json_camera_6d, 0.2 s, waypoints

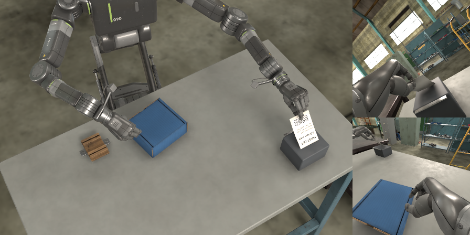R -153 42 1832, 42 17 89, 67 60 -43, 8, tips 15 30 124, 15 63 125, 6 44 74, -10 40 66, -21 39 59. L 465 -2 1802, 38 90 20, -34 -7 94, 0, tips 16 -42 123, 17 -53 124, 7 -45 63, -10 -43 56, -22 -41 51. Base. Camera 1634, -1 -58 -81
{"right": {"position": [-0.153, 0.042, 1.832], "rotation": [0.609, -0.781, -0.135, 0.672, 0.600, -0.434], "gripper": 0.008, "thumb": [0.015, 0.030, 0.124], "index": [0.015, 0.063, 0.125], "middle": [0.006, 0.044, 0.074], "ring": [-0.010, 0.040, 0.066], "little": [-0.021, 0.039, 0.059]}, "left": {"position": [0.465, -0.002, 1.802], "rotation": [-0.859, 0.426, -0.283, -0.342, -0.068, 0.937], "gripper": 0.000, "thumb": [0.016, -0.042, 0.123], "index": [0.017, -0.053, 0.124], "middle": [0.007, -0.045, 0.063], "ring": [-0.010, -0.043, 0.056], "little": [-0.022, -0.041, 0.051]}, "base": [0.000, 0.000, 0.000]}

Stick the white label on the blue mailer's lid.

{"right": {"position": [-0.153, 0.041, 1.832], "rotation": [0.610, -0.781, -0.135, 0.672, 0.600, -0.434], "gripper": 0.008, "thumb": [0.015, 0.030, 0.124], "index": [0.015, 0.064, 0.125], "middle": [0.006, 0.043, 0.074], "ring": [-0.010, 0.041, 0.066], "little": [-0.021, 0.039, 0.059]}, "left": {"position": [0.461, -0.024, 1.783], "rotation": [-0.860, 0.425, -0.283, -0.342, -0.067, 0.937], "gripper": 0.000, "thumb": [0.017, -0.049, 0.121], "index": [0.018, -0.047, 0.122], "middle": [0.007, -0.045, 0.063], "ring": [-0.010, -0.043, 0.056], "little": [-0.021, -0.041, 0.051]}, "base": [0.000, 0.000, 0.000]}
